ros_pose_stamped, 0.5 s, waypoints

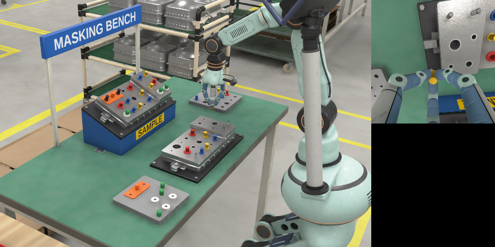R 382 -2 132, 0 -1 -100, 60 80 -1, 7, tips 0 -12 146, 10 6 146, -10 6 146. Base. Camera -379 1573 949, 43 -77 -46, -86 -51 4
pose: {position: {x: 0.3823, y: -0.0016, z: 0.1323}, orientation: {x: -0.316, y: -0.949, z: 0.004, w: 0.001}}
gripper: {position: 0.0074}
thumb: {thumb_x: 0.0000, thumb_y: -0.0116, thumb_z: 0.1459}
index: {index_x: 0.0101, index_y: 0.0059, index_z: 0.1460}
middle: {middle_x: -0.0103, middle_y: 0.0058, middle_z: 0.1462}
base: {forward: 0.0000, left: 0.0000, turn_left: 0.000}

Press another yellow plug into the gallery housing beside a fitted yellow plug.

pose: {position: {x: 0.3343, y: 0.0836, z: 0.1192}, orientation: {x: -0.277, y: -0.961, z: 0.000, w: 0.004}}
gripper: {position: 0.0000}
thumb: {thumb_x: 0.0000, thumb_y: -0.0038, thumb_z: 0.1421}
index: {index_x: 0.0000, index_y: -0.0006, index_z: 0.1399}
middle: {middle_x: 0.0006, middle_y: -0.0003, middle_z: 0.1402}
base: {forward: -0.0001, left: 0.0002, turn_left: 0.000}
